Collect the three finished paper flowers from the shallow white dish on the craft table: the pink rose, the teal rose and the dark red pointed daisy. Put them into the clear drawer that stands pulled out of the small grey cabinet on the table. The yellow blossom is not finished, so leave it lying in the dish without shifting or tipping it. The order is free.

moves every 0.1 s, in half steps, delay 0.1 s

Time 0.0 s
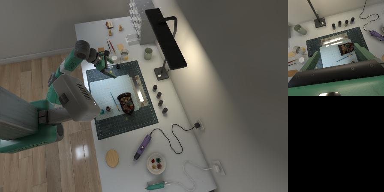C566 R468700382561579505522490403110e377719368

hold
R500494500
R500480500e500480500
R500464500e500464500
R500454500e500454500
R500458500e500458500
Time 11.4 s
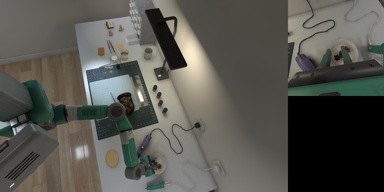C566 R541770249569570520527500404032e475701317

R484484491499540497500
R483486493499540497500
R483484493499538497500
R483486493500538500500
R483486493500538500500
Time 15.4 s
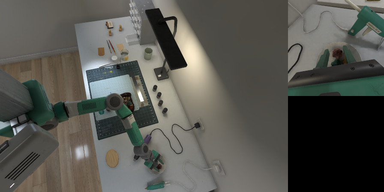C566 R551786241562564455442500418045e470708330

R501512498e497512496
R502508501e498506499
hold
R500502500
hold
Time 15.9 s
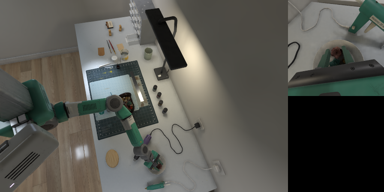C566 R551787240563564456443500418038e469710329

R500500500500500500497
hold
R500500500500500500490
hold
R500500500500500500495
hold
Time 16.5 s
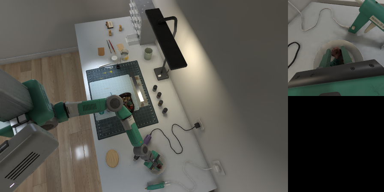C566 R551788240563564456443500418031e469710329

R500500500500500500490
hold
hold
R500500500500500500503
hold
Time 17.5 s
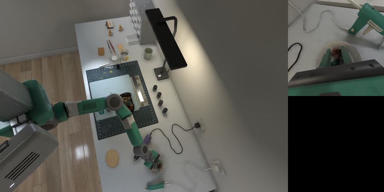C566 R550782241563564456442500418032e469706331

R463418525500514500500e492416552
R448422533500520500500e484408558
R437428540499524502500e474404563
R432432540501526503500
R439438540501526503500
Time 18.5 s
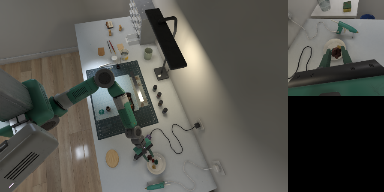C566 R530756253549564441423500436032e461672349

hold
B499501501
B496501506
B492502515
B486504524
B481505533
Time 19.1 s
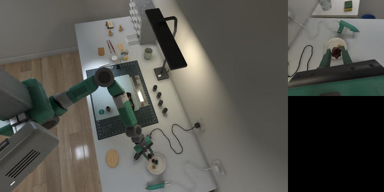C566 R530756259550565442425499434032e458672355

B475507541
B471510548
B466512555
B461515563
B458519569
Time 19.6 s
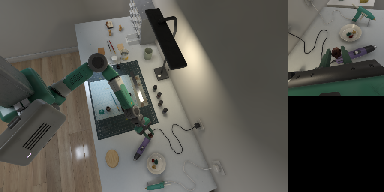C566 R531756299559564452437500422032e442671383

B455523574
B453526577
B452531581
R499500502501500498500 B453535583
B454539585
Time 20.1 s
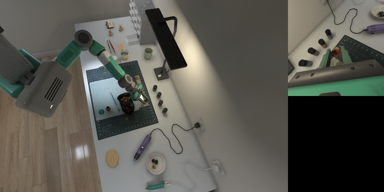C566 R522756367570565470461500408032e413672425

B455542586
B458544585
B462546583
B467546581
B471545577
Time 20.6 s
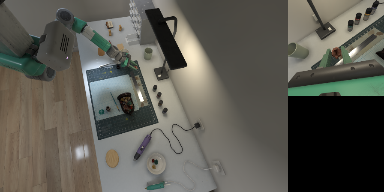C566 R498756441576564493491500400032e378672463

B475544574
B480542569
B485538563
B488535557
B490530549
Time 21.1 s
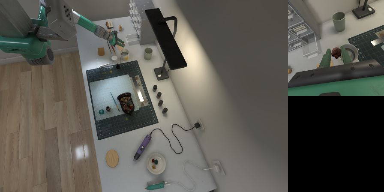C566 R469756496576564513516500401032e349672486

B493525542
B496520533
B497515524
B498509515
B499504507
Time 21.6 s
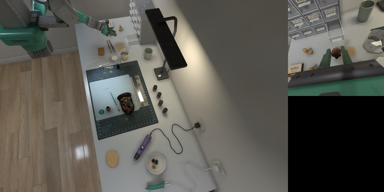C566 R452756520573564522529500404032e336672494

hold
hold
hold
hold
hold
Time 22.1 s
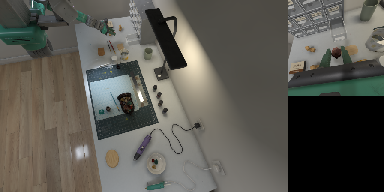C566 R451756521573564523529500404032e336672494

hold
Re488524500
Re473540499
Re467556498
Re469560499
Re472574493
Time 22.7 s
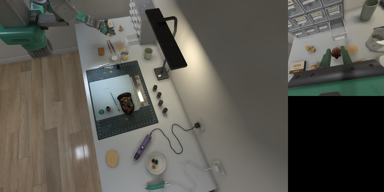C566 R451756521573564523529500404032e331682494

R512502502e487576495
R542508507498500504500e527552506
R575512514498500508500e579518518
R600514518496500511500e615500523
R608516519497500514500e630492517
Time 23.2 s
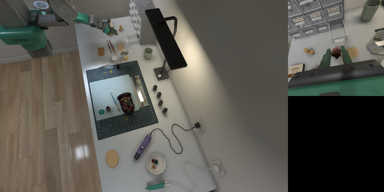C566 R461757523571567522529500404032e341692496

R613516519497500514500
R615518520497500514500
R610520520496498511500
R601528519497498510500
R585546520498500508500
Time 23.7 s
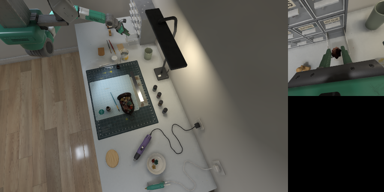C566 R489762528563576518529499404032e374694495

R566562516500500504500
R547572514
R534572512502498501500
R525564512
R523550508
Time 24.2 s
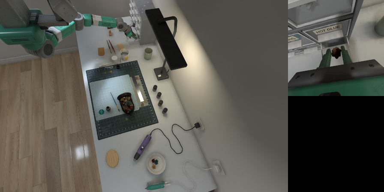C566 R502778531560578517529499404032e393707486

R515534506
R509520505
R503510504
R502504501
R501502503
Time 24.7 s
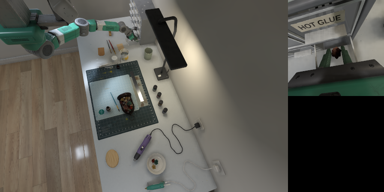C566 R505785532560578518529500404032e398711482

hold
hold
hold
R500500500500500500511
hold
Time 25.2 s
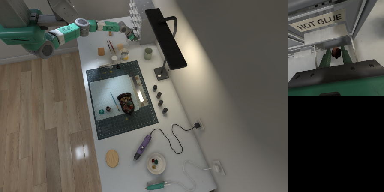C566 R505785532560578518529500404042e398711482

hold
hold
R498490499
R489470496
R478448495
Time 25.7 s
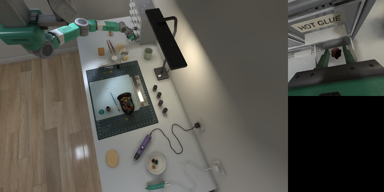C566 R505783532560578518529500404043e396709484

R468432492
R465422490501498498500
R458418488501492498500
R454430488501484498500
R456454489499474497500
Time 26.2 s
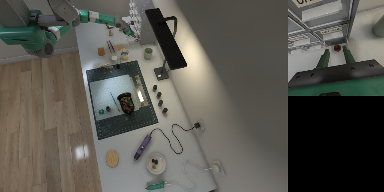C566 R495764530560577523535501406043e381693494

R462478490500468496500
R464490491502464496500
R465492492503462495500
R464494494503462495500
R464494494503462495500
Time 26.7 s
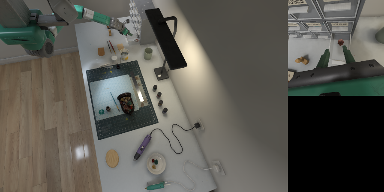C566 R486761528553574541561500421043e373689496

R466492495503462495500
R466492495505462496500e493504501
R464492494505462496500e500502500
R464492494506462497500
R464492494506462497500
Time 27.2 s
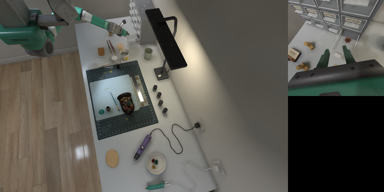C566 R477759526540570559583500445043e371691496

R466492495505462498500
R466492495505462498500
R464494494505462498500
R464494494505462498500
R464494494504464500500
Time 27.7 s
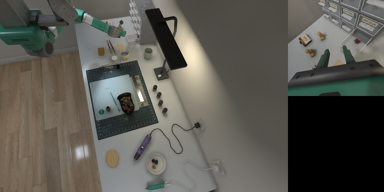C566 R468757525520566572597499474043e374693495

R471494495504468500500
R477496496504476500500
R488498498503486499500
hold
R500500500
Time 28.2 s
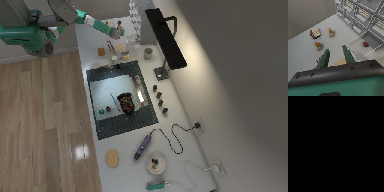C566 R463756524507564577600499492043e377694494

hold
hold
B500498497
B501495490
B502492482
B502488474
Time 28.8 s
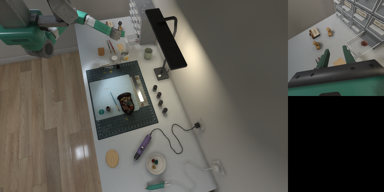C566 R467756520509564576599499489043e380694492

B502484466
B504480458
B506476450
B507472443
B509469438
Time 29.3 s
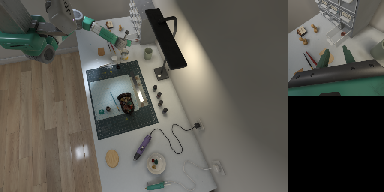C566 R487756490521564574596499473043e397694476

B512466432
B515463427
B518461423
B521461420
B524461418
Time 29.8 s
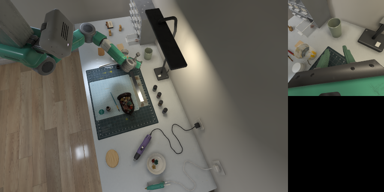C566 R513756432540564566586499449043e423694443

B527460415
B530461414
B533463414
B535466414
B536469416
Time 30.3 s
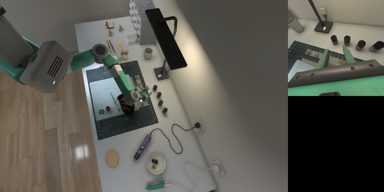C566 R531756359558564550566499425043e449694397

B536472418
B536475421
B535479425
B533483430
B531487435
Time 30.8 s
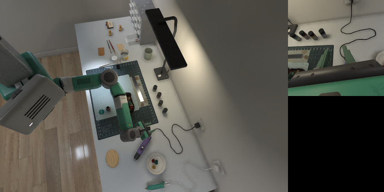C566 R533756293570564532542500409043e465694353

B527490442
B524491448
B521493456
B518496463
B514497470
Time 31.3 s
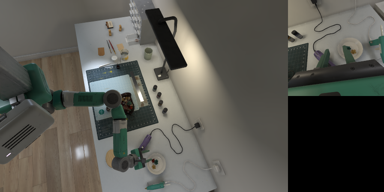C566 R528756253575564519525499403043e472694325

B509498479
B506499487
hold
hold
hold
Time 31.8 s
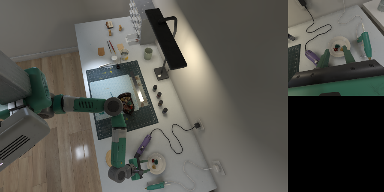C566 R526756244575564515521499402043e473694318

hold
hold
R520522504499498502500
R541546509500496504500
R557562513499496506500
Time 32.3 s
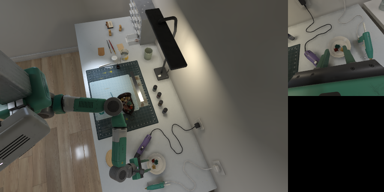C566 R530760245574565516522500402043e472696317

R558564511499496506500
R557560513499496506500
R547552510499496506500
R528530507
hold
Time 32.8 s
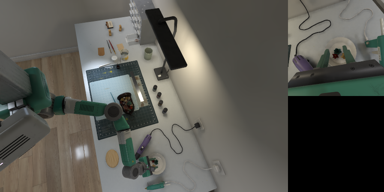C566 R542773248570569518525500403043e471703313

hold
R500500500
hold
R507514504499500502500
R517540507499500506500
R521558507499500506500
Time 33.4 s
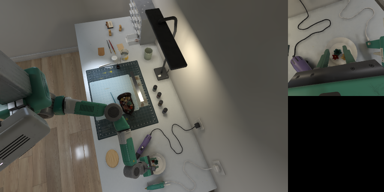C566 R543775248570570518525500403043e471705313

R516560504499500506500
R510548503
R505532503
R502518501500502500495
R498510499
